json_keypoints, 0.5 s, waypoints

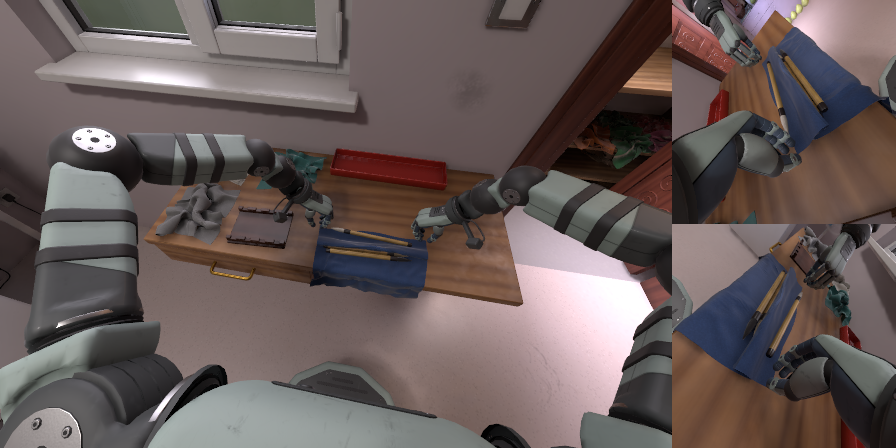R 516 -157 833, -4 -13 -99, 26 96 -13, 10, tips 13 28 105, 18 51 105, 3 51 105, -11 51 102. L 511 131 833, -3 14 -99, -26 95 14, 10, tips 12 -28 105, 18 -50 105, 4 -50 105, -10 -51 102. Base. Head 10 55. Camera 126 12 1410, 56 10 -82, 17 -98 0
{"right": {"points": [520.6, -141.2, 952.2, 512.0, -170.9, 835.3, 519.7, -142.2, 831.3], "thumb": [12.6, 28.0, 104.6], "index": [17.7, 50.5, 104.9], "middle": [3.4, 50.6, 105.0], "ring": [-10.6, 51.2, 102.3]}, "left": {"points": [515.5, 115.0, 952.1, 507.6, 145.4, 835.3, 515.3, 117.2, 831.2], "thumb": [12.4, -28.1, 104.5], "index": [17.7, -50.4, 105.4], "middle": [3.7, -50.1, 105.3], "ring": [-10.2, -51.0, 102.1]}, "base": [0.0, 0.0, 0.000], "head": [0.175, 0.961]}

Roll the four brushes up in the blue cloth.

{"right": {"points": [516.1, -141.5, 941.8, 507.5, -171.1, 824.9, 515.0, -142.9, 820.9], "thumb": [12.5, 28.1, 104.5], "index": [17.7, 51.1, 105.5], "middle": [3.4, 50.3, 104.9], "ring": [-10.6, 51.1, 102.3]}, "left": {"points": [511.1, 111.5, 941.1, 503.1, 142.1, 824.4, 510.9, 113.6, 820.2], "thumb": [12.5, -27.8, 104.8], "index": [17.6, -50.4, 105.7], "middle": [3.7, -50.3, 105.4], "ring": [-10.3, -50.9, 102.1]}, "base": [0.3, 0.0, 0.000]}
